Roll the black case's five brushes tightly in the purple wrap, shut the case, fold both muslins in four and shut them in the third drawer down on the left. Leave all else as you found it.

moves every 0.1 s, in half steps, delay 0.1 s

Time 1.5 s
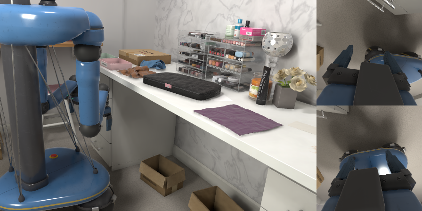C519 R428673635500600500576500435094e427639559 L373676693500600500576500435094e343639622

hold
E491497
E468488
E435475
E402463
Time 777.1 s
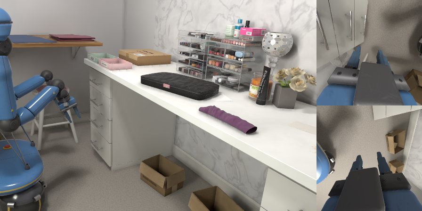C519 R387662636532593520579463548045e329639563 L351665700535591521421541454050e266639649

E399443
E425457
hold
hold
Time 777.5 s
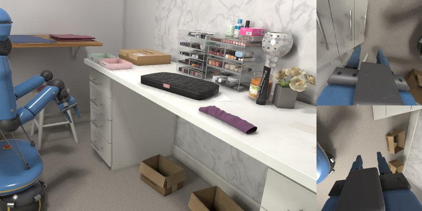C519 R387662636532593520579463548045e329639563 L351665700535591521421541454050e266639649

hold
hold
hold
hold
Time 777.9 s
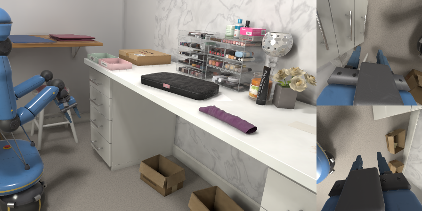C519 R387662636532593520579463548045e329639563 L351665700535591521421541454050e266639649

hold
hold
hold
hold
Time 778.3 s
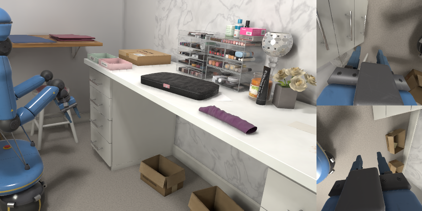C519 R387662636532593520579463548045e329639563 L351665700535591521421541454050e266639649

hold
hold
hold
hold
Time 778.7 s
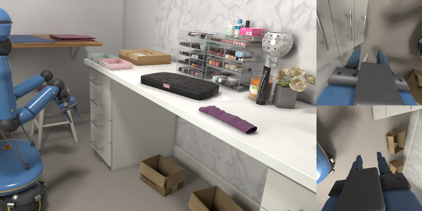C519 R387662636532593520579463548045e329639563 L351665700535591521421541454050e266639649

done
